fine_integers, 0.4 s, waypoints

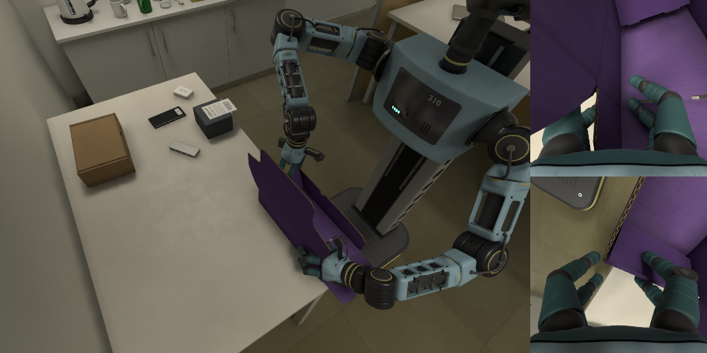R 425 -135 868, 2 -2 -100, 86 50 1, 55, tips 19 -32 131, 19 40 131, -19 32 131, -19 -32 131. L 538 110 835, 21 -83 -52, -95 -4 -32, 26, tips 19 21 131, 19 -21 131, -19 -21 131, -19 21 131. Base. Camera 826 298 1618, -34 -49 -80, -84 54 3
42458,-13532,86842,15552,27038,-83,5504,1858,-3170,13117,1857,3954,13125,-1857,3173,13078,-1857,-3189,13128,53764,10997,83474,15927,-18093,12061,2623,1857,2114,13102,1857,-2130,13120,-1857,-2112,13142,-1857,2120,13073,0,0,0

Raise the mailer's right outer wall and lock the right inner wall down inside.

43748,-13438,87009,12185,27705,-796,4290,1858,-2530,13069,1857,3133,13036,-1857,2234,12975,-1857,-2329,12982,53744,10929,82227,15884,-18143,12025,1141,1857,2061,13112,1857,-1574,12920,-1857,-2101,13147,-1857,5120,13323,7,2,1
